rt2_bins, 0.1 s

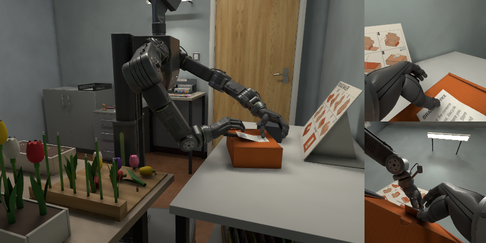R 411 -291 154, 80 41 -43, 48 -2 88, 18, tips 12 24 105, 18 54 105, 3 55 106, -10 55 102, -23 57 92. L 540 -283 143, 0 -60 -80, -94 27 -20, 57, tips 16 -2 105, 18 -72 105, 3 -72 105, -10 -72 102, -23 -75 92. Base. Camera 341 -1261 413, -14 96 -23, 99 14 0

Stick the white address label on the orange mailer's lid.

0 123 127 128 127 129 126 200 128 128 128 128 128 128 128 128 128 128 128 128 128 128 128 128 128 128 128 128 128 114 127 127 128 128 128 128 128 128 128 128 128 128 128 128 128 128 128 128
